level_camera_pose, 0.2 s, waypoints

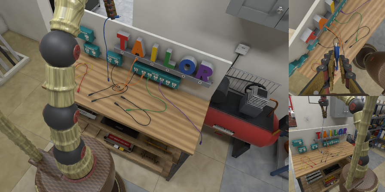R -103 578 862, 16 99 5, 24 1 -97, 11. Base. Camera 1164, 7 82 57, 100 -9 0
R474644465516599505524501403011 B500500500

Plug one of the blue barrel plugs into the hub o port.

R487644458517598506535500406000
